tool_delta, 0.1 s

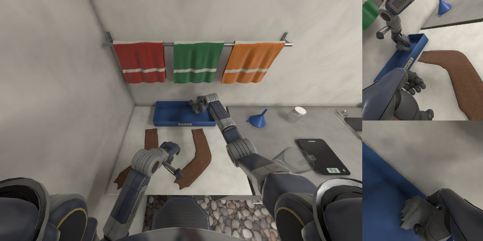R 129 635 613, -2 99 10, -10 -10 99, 20, tips 15 28 125, 21 63 126, 4 63 125, -13 58 121, -28 59 110. L -40 584 221, 0 100 0, -50 0 -87, 46, tips 15 -16 124, 21 -77 125, 4 -77 125, -12 -78 122, -28 -80 109. Base. Head 0 52. Camera 985, 0 79 62, 100 0 0

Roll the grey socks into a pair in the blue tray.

R500496514499499502497t500502500i500499500m500499499r500500500l500500500 L500500500500500500501t500500500i500500500m500500499r500500500l501501499 B500500500
